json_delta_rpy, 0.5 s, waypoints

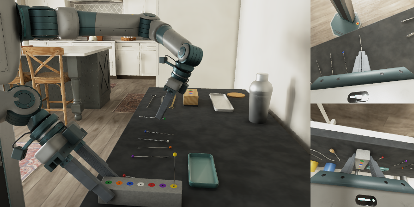R 673 162 26, 50 50 -71, -71 71 0, 50. L 387 546 41, -36 -22 -90, -53 85 0, 0. Camera 1144 -93 369, -75 61 -27, 63 78 0

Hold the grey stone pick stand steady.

{"right": {"position": {"x": 0.5, "y": 0.2, "z": -0.3}, "grip": 0.31}, "left": {"position": {"x": 0.1, "y": 0.0, "z": 27.2}, "rotation": {"roll": -0.1, "pitch": 0.1, "yaw": 0.0}}}
